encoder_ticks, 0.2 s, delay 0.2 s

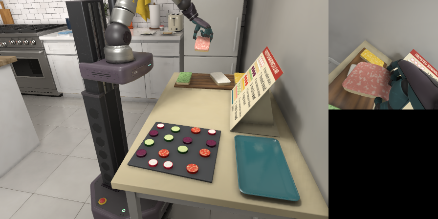R joints -81 31 -10 92 -40 45 88, 299 496 263, 0 0 -100, 98 21 0, 40, tips 16 11 115, 16 87 122, 6 44 72, -10 40 64, -21 39 58. Torso joints 767. Base. Camera 683 -800 522, -40 78 -47, 90 44 -4
1126,2405,1938,3097,1594,2559,3046,40,16,11,115,16,87,122,6,44,72,-10,40,64,-21,39,58,767,0,0,2048

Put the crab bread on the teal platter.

1206,2262,1941,3153,1630,2578,2901,39,15,11,115,16,86,122,6,44,72,-10,40,64,-21,39,58,767,0,0,2048
